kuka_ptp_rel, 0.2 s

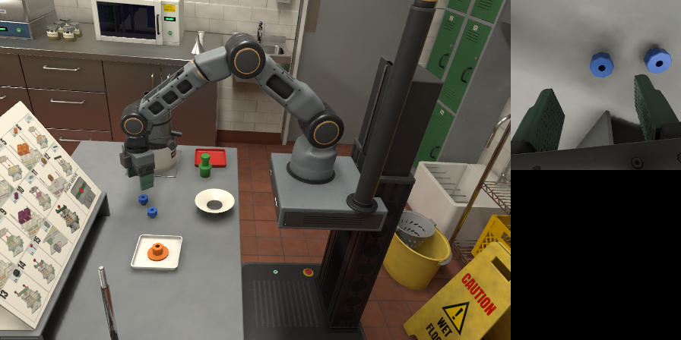R joints -7 45 84 1 51 -31, 586 70 911, 0 1 -100, -61 79 1, 70. Torso joints 521. Base. Camera 356 991 1555, -10 -84 -54, -99 6 9

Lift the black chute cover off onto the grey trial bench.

PTP_REL {A1 1.69, A2 -3.13, A3 -2.31, A4 -0.05, A5 5.40, A6 -1.38}
